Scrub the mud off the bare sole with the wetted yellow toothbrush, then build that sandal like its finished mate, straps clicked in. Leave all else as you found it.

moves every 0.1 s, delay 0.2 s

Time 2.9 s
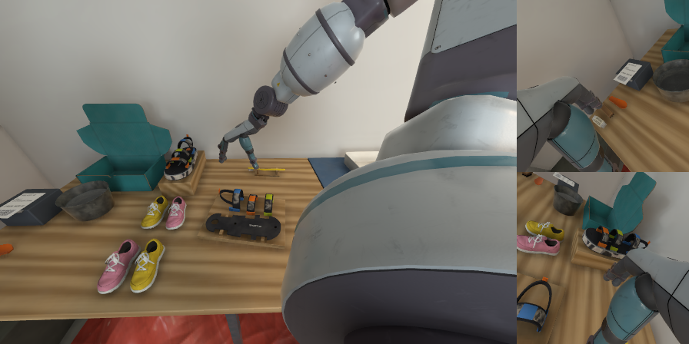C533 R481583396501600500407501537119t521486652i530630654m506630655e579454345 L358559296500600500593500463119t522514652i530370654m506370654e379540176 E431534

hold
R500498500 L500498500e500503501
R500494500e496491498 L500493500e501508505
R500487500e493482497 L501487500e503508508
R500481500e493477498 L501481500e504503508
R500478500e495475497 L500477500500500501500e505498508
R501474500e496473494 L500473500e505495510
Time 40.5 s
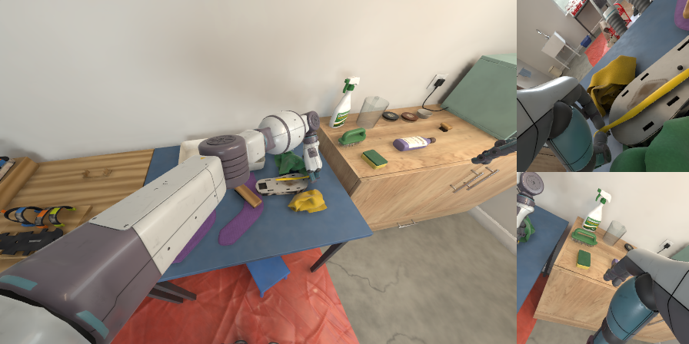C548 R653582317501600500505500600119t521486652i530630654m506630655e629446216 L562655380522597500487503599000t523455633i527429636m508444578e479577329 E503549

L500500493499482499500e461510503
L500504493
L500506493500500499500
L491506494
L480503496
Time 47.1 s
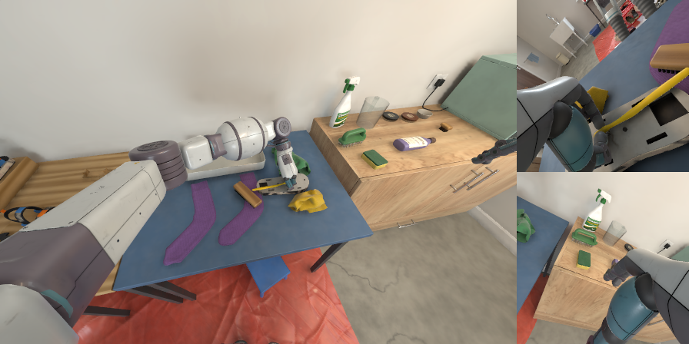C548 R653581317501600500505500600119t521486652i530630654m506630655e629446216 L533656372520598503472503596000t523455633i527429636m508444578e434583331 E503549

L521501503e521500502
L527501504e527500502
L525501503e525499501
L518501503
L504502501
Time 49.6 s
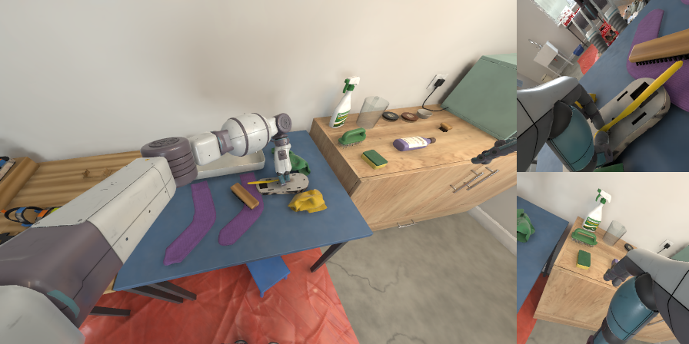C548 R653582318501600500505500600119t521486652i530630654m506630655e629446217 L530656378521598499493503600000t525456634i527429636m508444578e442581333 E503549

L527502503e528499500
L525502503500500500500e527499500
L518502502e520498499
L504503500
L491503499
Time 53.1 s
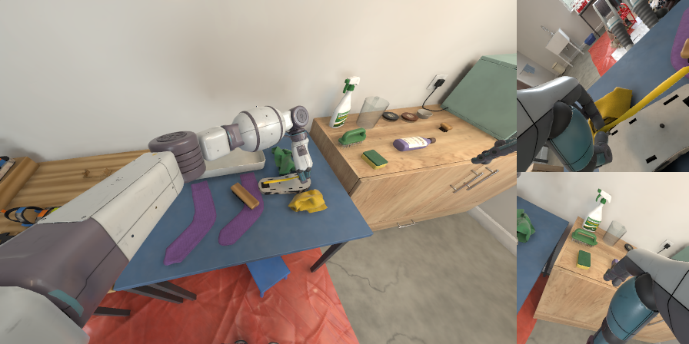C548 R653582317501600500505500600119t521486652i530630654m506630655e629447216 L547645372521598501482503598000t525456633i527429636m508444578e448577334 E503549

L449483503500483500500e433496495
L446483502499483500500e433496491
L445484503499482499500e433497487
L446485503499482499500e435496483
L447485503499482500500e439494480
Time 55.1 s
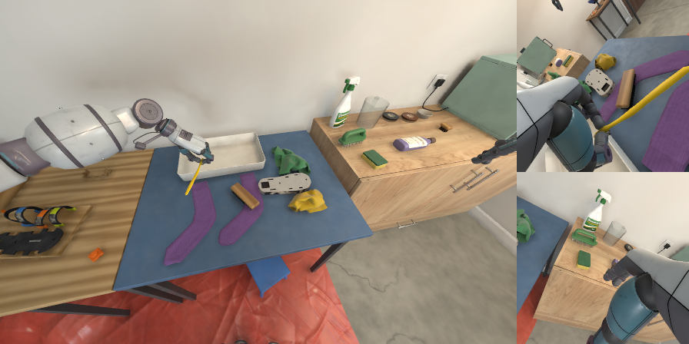C548 R653582317501600500505500600119t521486652i530630654m506630655e629446216 L439626379505598519401503511000t525456633i527429636m508444578e349563286 E503549

L447502502500482501500
L447501503500482501500t501490495
L448501503500482500500
L448502503500482500500e487486474
L448502503500482500500
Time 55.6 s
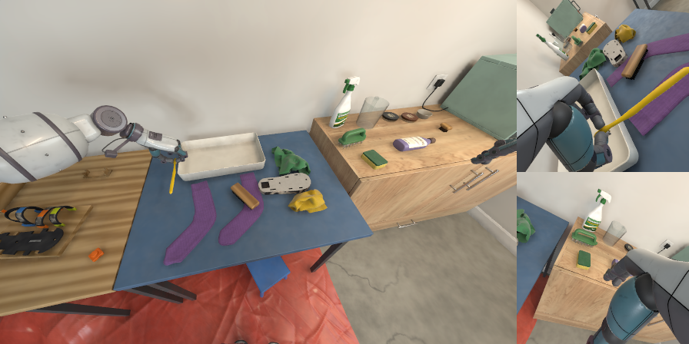C548 R653582318501600500505500600119t521486652i530630654m506630655e629447216 L411627380498598519403503476000t524456633i527429636m508444578e338558269 E503549

L448501503500481500500
L448503503500481501500
L447503503501482501500
L447503504501482500500
L446503504500481500500
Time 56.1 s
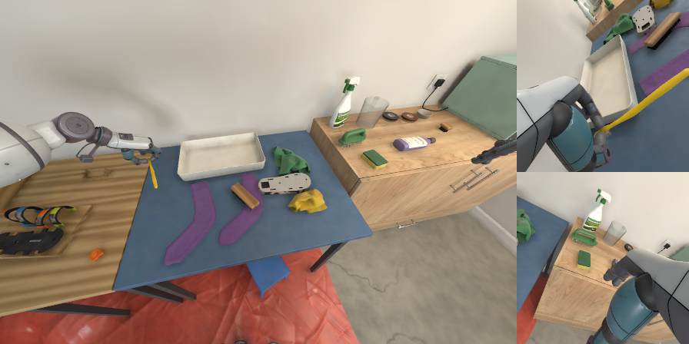C548 R653582317501600500505500600119t521486652i530630654m506630655e629447216 L382628382492598517417503445000t524456633i527429636m508444578e332552257 E503549

L447505504500482501500
L446505505500482501500
L446506506500481500500
L445507506500481501500e499496498
L446508506500482501500
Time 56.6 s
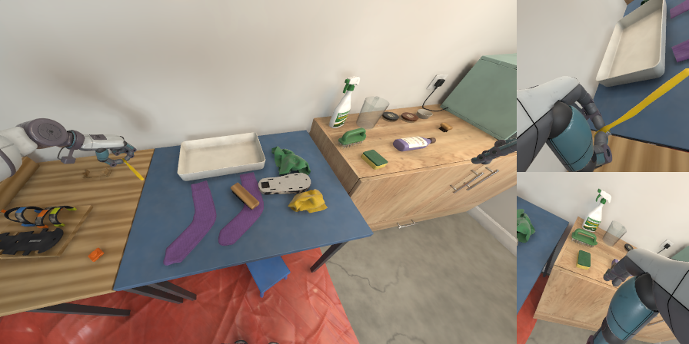C548 R653582317501600500505500600119t521486652i530630654m506630655e629447216 L353630384487598513440503420000t524456633i527429636m508444578e330549250 E503549

L446508506501482501500
L446509507501482501500
L445510507500482501500
L446511507500482501500
L446511508500483501500
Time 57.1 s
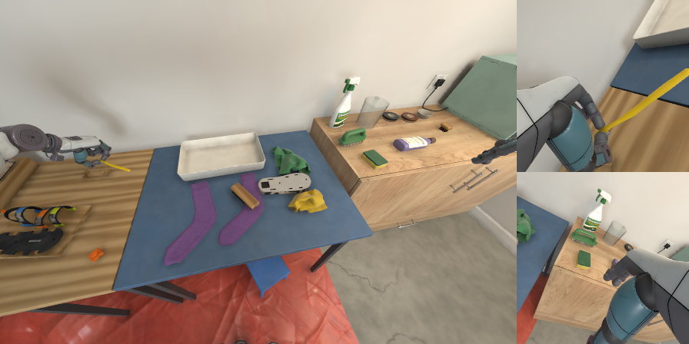C548 R653581317501600500505500600119t521486652i530630654m506630655e629446216 L324634387484598508470503405000t524456633i527429636m508444578e330549250 E503549

L447511509500483501500e507507518
L448512509500483501500
L454510508501485501500
L464510506500488501500
L480505504500493502500
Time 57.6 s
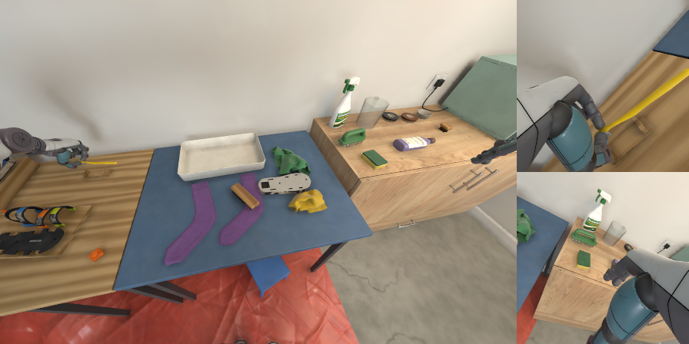C548 R653582318501600500505500600119t521486652i530630654m506630655e629447216 L295641391483598502502503400000t524456633i527429636m508444578e334554259 E503549

L494502502
hold
hold
hold
hold
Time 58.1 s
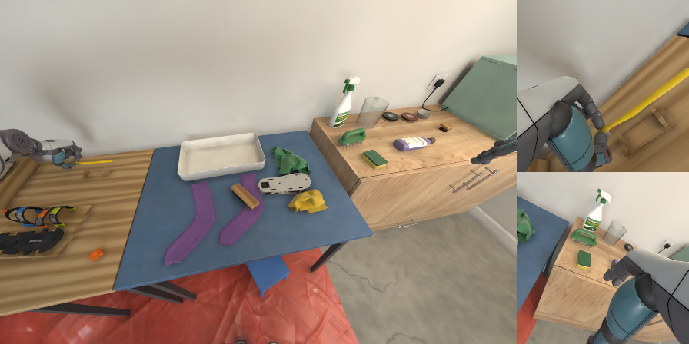C548 R653582318501600500505500600119t521486652i530630654m506630655e629447217 L287642392481598501510503401000t524456633i527429636m508444578e336557264 E503549

hold
L500500501
hold
hold
hold
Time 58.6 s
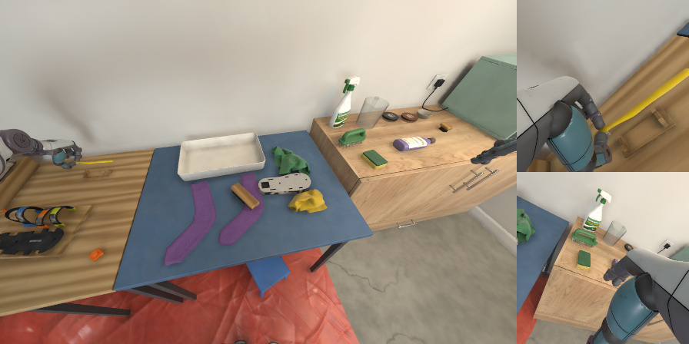C548 R653582318501600500505500600119t521486652i530630654m506630655e629447217 L287643392481598501510503401000t524456633i527429636m508444578e336557264 E503549

L491510499500498500500
L482520497
L479524497500498500500
L482521498500498500500
L487517498500498500500
L493514499
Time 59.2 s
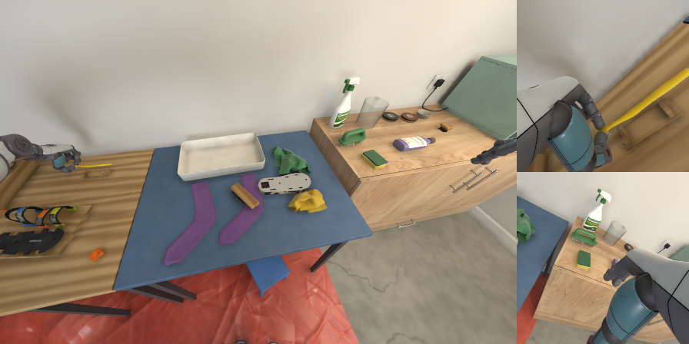C548 R653582318501600500505500600119t521486652i530630654m506630655e629447217 L282649392481598500512503401000t524456633i527429636m508444578e338561268 E503549

L497512500
L499512500
L499508500
hold
hold
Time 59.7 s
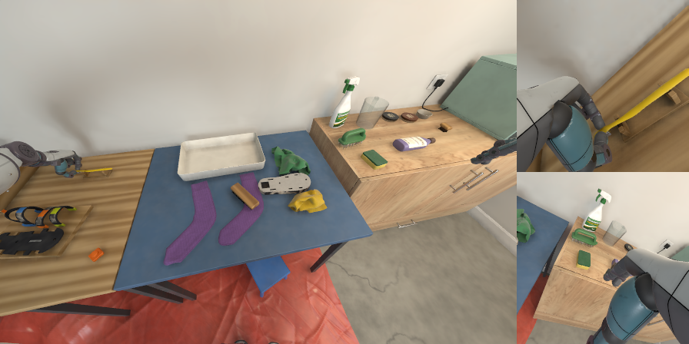C548 R653582318501600500505500600119t521486652i530630654m506630655e629447217 L278657391481598500514503401000t524456633i527429636m508444578e342567272 E503549

hold
hold
Lt500493497i501508496
L500499500t500497499i500503499
Lt500501500i500499500
L500498500
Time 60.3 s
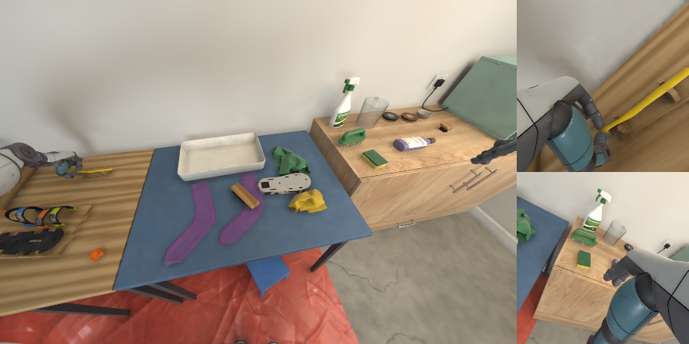C548 R653582318501600500505500600119t521486652i530630654m506630655e629447217 L278658391481598500514503401000t524456633i527429636m508444578e342567273 E503549

Li500499500
L500498500t500501500i500499500
Lt501503500i500497500
L500497500t500507500i499492499m500501504
L501486499t500508500i499491499m500501507e494488493
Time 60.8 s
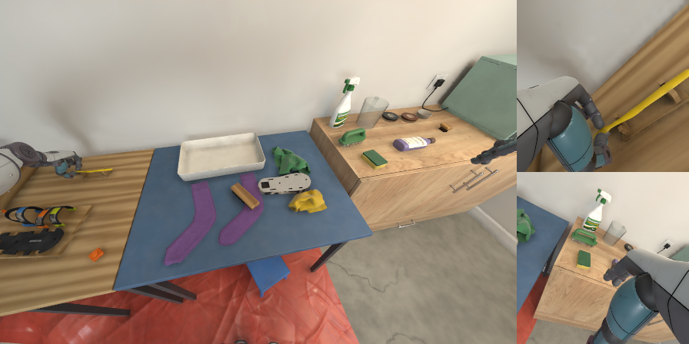C548 R653582318501600500505500600119t521486652i530630654m506630655e629447217 L278657391481598500514503401001t524457633i527427636m508444578e342567272 E503549

L503475496t500505500m500500507e488480485
L510469487501502499500m500500507e482475470
L520472476500505498500m500500506
L528474467500507497500i500501500m500501506
L534478462500509497500
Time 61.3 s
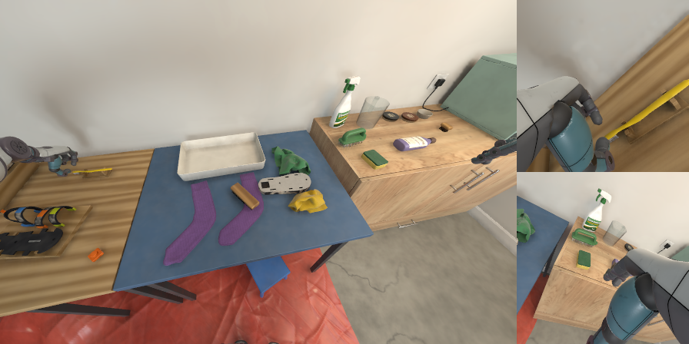C548 R653582317501600499505501600119t521486652i530630654m506630655e629446216 L280648389481598500513503401013t524465633i526418635m508445587e337559265 E503549

L536482459500509496500
L537485459500509496500
L537491458499510496500
L537495458499510496500
L538498458499510496500
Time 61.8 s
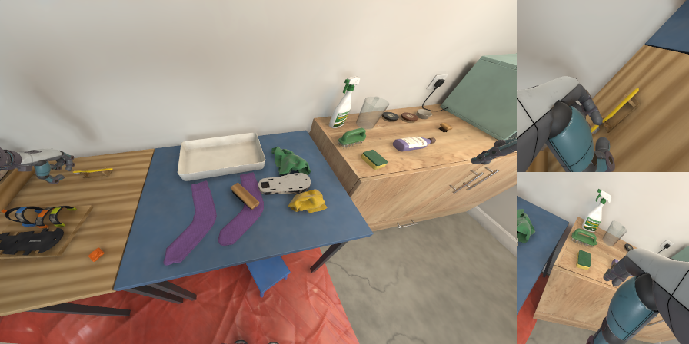C548 R653582318501600500505500600119t521486652i530630654m506630655e629447216 L297637369485599504499503400013t524465633i526419635m508446592e328544239 E503549

L538499457499510496500
L538499457499510496500e501480465
L537499457499510496500
L538501458499511495500
L537502458499511496500
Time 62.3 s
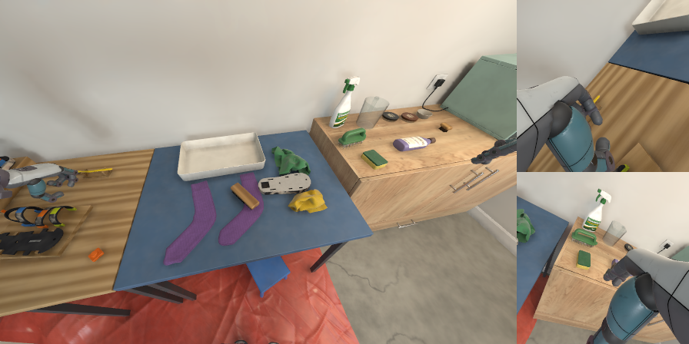C548 R653582317501600500505500600119t521486652i530630654m506630655e629446216 L317635346490599505481503402013t524465633i526419635m508446592e326530219 E503549

L536508458498511496500
L535513458498511496500
L533521460498511496500
L529526463498511496500
L523528469498510497500
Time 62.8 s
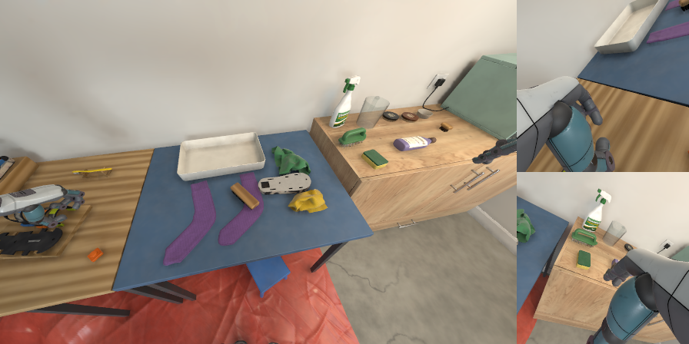C548 R653581317501600500505500600119t521486652i530630654m506630655e629446216 L337638323496600505462503408013t524465633i526419635m508446592e328523203 E503549

L517525476499508498500
L510516487499505498500
hold
hold
hold
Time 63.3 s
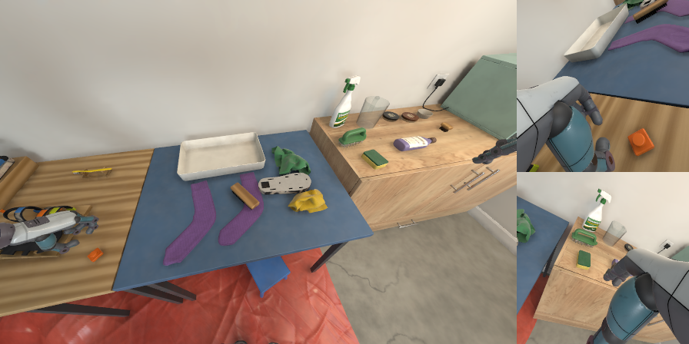C548 R653581317501600500505500600119t521486652i530630654m506630655e629446216 L348650309501600503448503414013t524465633i526419635m508446592e329526198 E503549

hold
hold
L499500499
hold
hold
hold
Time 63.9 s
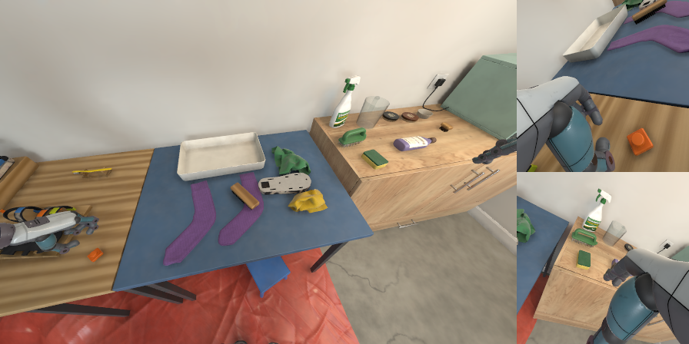C548 R653581317501600500505500600119t521486652i530630654m506630655e629446216 L348650308502600502448503415013t524465633i526419635m508446592e329527198 E503549

L508509488500501500500t500504500i499496500
L516518476t500507500i499493500
L516522476500501500500t500510502i499490500
L511521483500502500500t500507500
L507522491
L503521497
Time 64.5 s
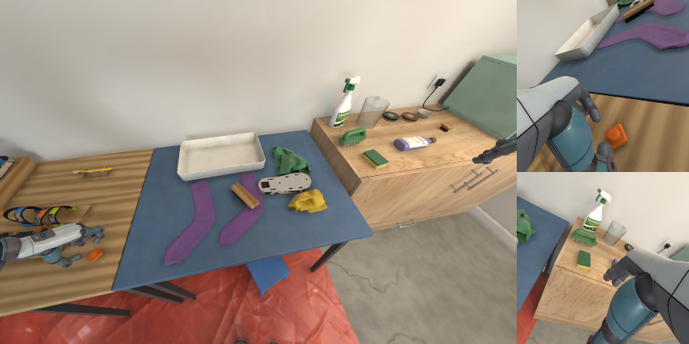C548 R653581317501600500505500600119t521486652i530630654m506630655e629446216 L353657300502600502447503415025t524474634i525410635m508446593e329527196 E503549

L501513500
L500505500
hold
hold
L500498499
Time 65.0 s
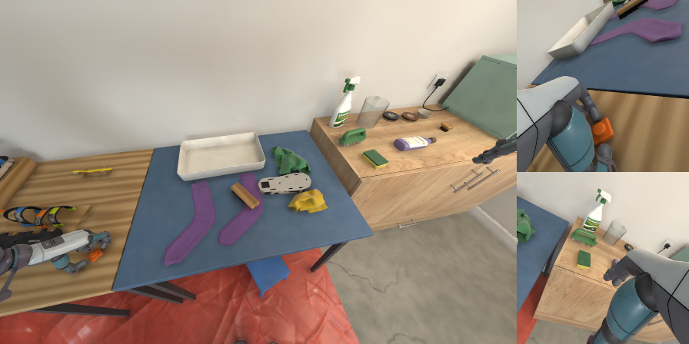C548 R653581317501600500505500600119t521486652i530630654m506630655e629446216 L355663299502600502446503416028t524475633i525408635m508446593e328531198 E503549

L500495499
L500495500
hold
L500499500
hold
